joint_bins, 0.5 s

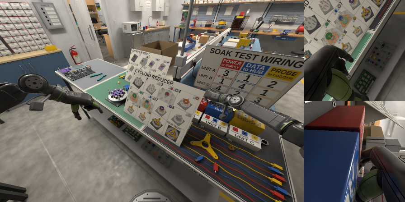R joints 69 59 -82 70 119 -12 -95, 680 -403 935, 74 -29 -61, 47 87 16, 45, tips 15 17 124, 23 77 125, 6 77 126, -10 40 66, -21 39 59. L joints 88 76 -81 104 114 -67 -40, 436 302 1022, 0 0 -100, -43 90 0, 57, tips 15 2 124, 15 -96 125, 6 -43 74, -10 -40 66, -21 -39 60. Torso joints 424. Base. Head 0 41. Camera 107 0 1401, 75 0 -66, 0 -100 0

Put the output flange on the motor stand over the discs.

118 121 143 115 135 121 112 123 128 127 128 128 128 128 128 128 128 128 128 128 128 128 128 128 128 128 128 128 128 128 150 128 128 128 128 128 128 128 128 128 128 128 128 128 128 128 128 128 128 128 128 128
